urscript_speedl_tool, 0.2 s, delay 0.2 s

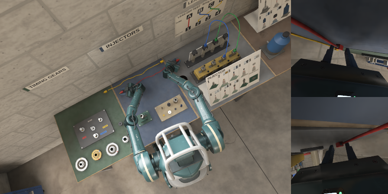R 55 1517 759, 43 50 76, -87 0 49, 36. L -412 1516 504, -84 53 6, -7 0 -100, 36. Base. Camera 1535, -13 95 28, 99 14 0

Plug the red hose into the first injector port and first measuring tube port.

speedl(in_tool([0.000, 0.000, 0.000, 0.00, 0.00, 0.00]), a=5) # right
rq_move(172) # right
speedl(in_tool([0.004, -0.001, 0.000, 0.00, 0.00, 0.00]), a=5) # left
rq_move(173) # left
set_base([0.000, 0.000, 0.00])
